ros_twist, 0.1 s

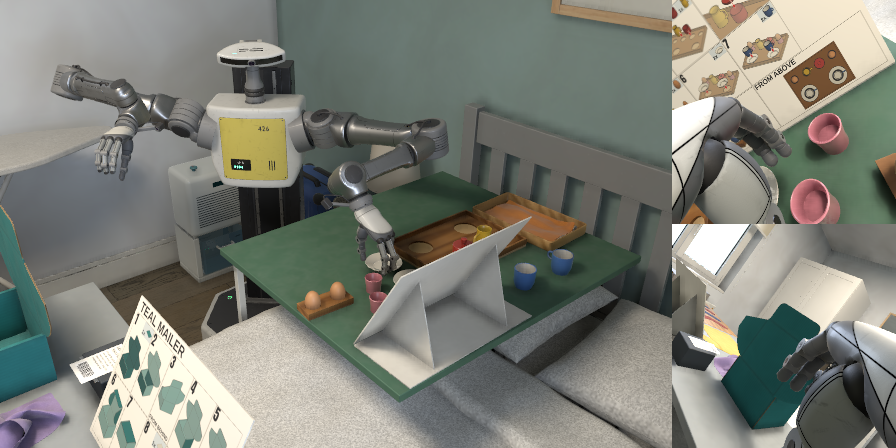R 497 -303 262, 58 -1 -81, 81 -2 58, 69, tips 12 8 134, 25 94 136, 7 93 135, -11 94 131. L 636 418 86, 0 0 -100, -65 -76 0, 70, tips 12 -8 134, 26 -94 136, 7 -94 136, -10 -43 71. Base. Camera 2108 469 978, -88 -9 -47, -10 100 -1

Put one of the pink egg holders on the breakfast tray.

right_twist: {linear: {x: 0.000, y: 0.000, z: 0.000}, angular: {x: 0.00, y: 0.00, z: 0.00}}
right_gripper: {position: 0.069}
right_thumb: {thumb_x: 0.000, thumb_y: 0.000, thumb_z: 0.000}
right_index: {index_x: 0.000, index_y: 0.000, index_z: 0.000}
right_middle: {middle_x: 0.000, middle_y: 0.000, middle_z: 0.000}
right_ring: {ring_x: 0.000, ring_y: 0.000, ring_z: 0.000}
left_twist: {linear: {x: -0.001, y: -0.001, z: -0.043}, angular: {x: 0.00, y: 0.00, z: 0.00}}
left_gripper: {position: 0.069}
left_thumb: {thumb_x: 0.000, thumb_y: 0.000, thumb_z: 0.000}
left_index: {index_x: 0.000, index_y: -0.021, index_z: 0.000}
left_middle: {middle_x: 0.000, middle_y: -0.009, middle_z: 0.000}
left_ring: {ring_x: 0.000, ring_y: 0.000, ring_z: 0.000}
cmd_vel: {linear: {x: 0.000, y: 0.000}, angular: {z: 0.00}}
